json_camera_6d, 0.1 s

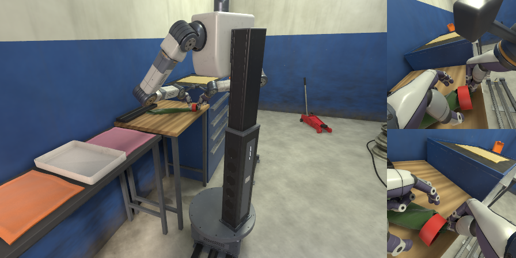R 38 -160 1537, -35 86 36, -9 -41 91, 0, tips 15 44 125, 26 50 125, 6 44 124, -10 43 55, -22 42 51. L -24 -178 1496, 38 72 59, 8 60 -79, 76, tips 15 -1 124, 24 -92 125, 6 -93 125, -9 -40 66, -21 -39 60. Base. Camera 1343, -3 -91 -41
{"right": {"position": [0.038, -0.160, 1.537], "rotation": [-0.932, -0.291, -0.218, -0.085, -0.409, 0.908], "gripper": 0.000, "thumb": [0.015, 0.044, 0.125], "index": [0.026, 0.050, 0.125], "middle": [0.006, 0.044, 0.124], "ring": [-0.010, 0.043, 0.055], "little": [-0.022, 0.042, 0.051]}, "left": {"position": [-0.024, -0.178, 1.496], "rotation": [0.922, -0.349, -0.168, 0.085, 0.604, -0.792], "gripper": 0.076, "thumb": [0.015, -0.001, 0.124], "index": [0.024, -0.092, 0.125], "middle": [0.006, -0.093, 0.125], "ring": [-0.009, -0.040, 0.066], "little": [-0.021, -0.039, 0.060]}, "base": [0.000, 0.000, 0.000]}

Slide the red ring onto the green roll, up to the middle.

{"right": {"position": [0.038, -0.160, 1.537], "rotation": [-0.932, -0.291, -0.218, -0.085, -0.409, 0.908], "gripper": 0.000, "thumb": [0.017, 0.062, 0.118], "index": [0.022, 0.041, 0.121], "middle": [0.005, 0.040, 0.121], "ring": [-0.010, 0.043, 0.055], "little": [-0.022, 0.042, 0.051]}, "left": {"position": [-0.018, -0.178, 1.494], "rotation": [0.924, -0.336, -0.182, 0.085, 0.647, -0.758], "gripper": 0.076, "thumb": [0.015, -0.001, 0.124], "index": [0.023, -0.093, 0.126], "middle": [0.006, -0.093, 0.125], "ring": [-0.009, -0.040, 0.065], "little": [-0.021, -0.039, 0.060]}, "base": [0.000, 0.000, 0.000]}
